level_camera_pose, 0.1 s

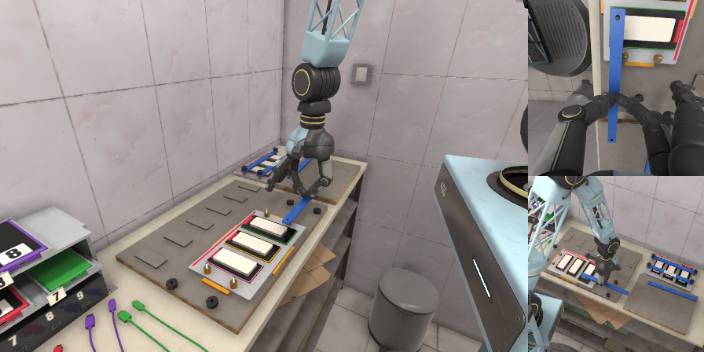R 117 348 638, 0 100 0, -85 0 52, 0, tips 0 -12 176, 30 98 175, 0 8 179, -30 101 174. Camera 447, 0 43 90, 100 -1 0
R529587409500600500415500552000t500500500i500500500m500500500r500500500

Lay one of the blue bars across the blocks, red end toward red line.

R520587397501600499415501552000t500515493m500476487r500506495
